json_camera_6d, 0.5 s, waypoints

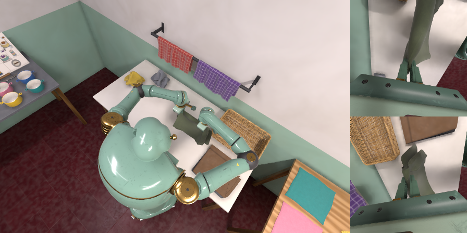R 191 63 1105, 11 33 94, -64 75 -19, 8. L 49 -38 1159, 10 33 94, -63 75 -19, 8. Base. Camera 1288, 6 -51 -86
{"right": {"position": [0.191, 0.063, 1.105], "rotation": [0.764, 0.577, -0.290, -0.636, 0.749, -0.186], "gripper": 0.008}, "left": {"position": [0.049, -0.038, 1.159], "rotation": [0.767, 0.575, -0.286, -0.633, 0.750, -0.191], "gripper": 0.008}, "base": [0.000, 0.000, 0.000]}

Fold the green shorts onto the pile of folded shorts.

{"right": {"position": [0.192, 0.064, 1.104], "rotation": [0.768, 0.574, -0.286, -0.633, 0.748, -0.198], "gripper": 0.005}, "left": {"position": [0.050, -0.037, 1.157], "rotation": [0.767, 0.576, -0.283, -0.633, 0.750, -0.190], "gripper": 0.004}, "base": [-0.010, -0.111, 0.000]}
